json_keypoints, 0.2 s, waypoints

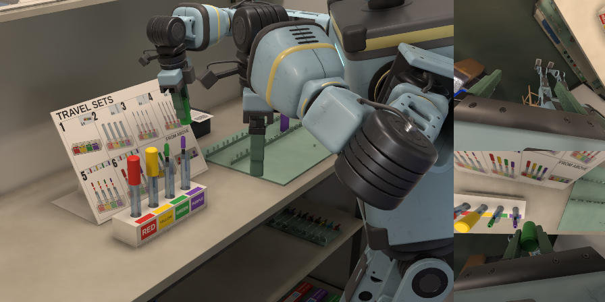R 467 -206 261, -16 -9 -98, -23 -97 13, 29. L 280 324 381, 0 0 -100, 0 -100 0, 110. Base. Camera 280 1299 807, 5 -92 -40, -100 -5 1
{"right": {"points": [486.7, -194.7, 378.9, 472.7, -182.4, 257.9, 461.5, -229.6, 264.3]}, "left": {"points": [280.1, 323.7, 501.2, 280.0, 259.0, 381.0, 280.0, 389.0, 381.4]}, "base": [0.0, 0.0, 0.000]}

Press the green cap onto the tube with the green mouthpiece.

{"right": {"points": [511.8, -142.3, 379.2, 494.7, -144.5, 260.0, 490.2, -163.8, 262.7]}, "left": {"points": [279.9, 323.8, 501.1, 279.9, 259.0, 381.0, 279.9, 389.0, 381.2]}}
